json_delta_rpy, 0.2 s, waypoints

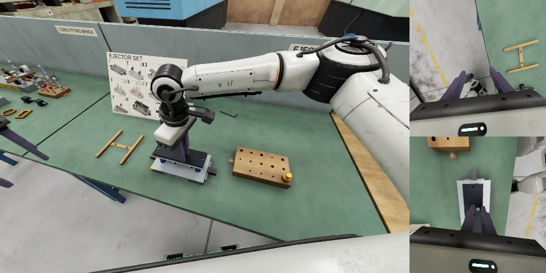R 416 32 100, 0 1 -100, -85 53 0, 17. L 376 441 171, 0 0 -100, 87 -50 0, 72. Base. Head -7 49. Camera 148 -9 496, 65 -8 -75, -12 -99 0

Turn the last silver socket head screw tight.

{"right": {"position": {"x": 0.0, "y": -0.1, "z": -0.2}, "rotation": {"roll": 0.0, "pitch": 0.0, "yaw": 2.2}, "grip": 0.00}, "left": {"position": {"x": 0.0, "y": 0.0, "z": -0.1}}}
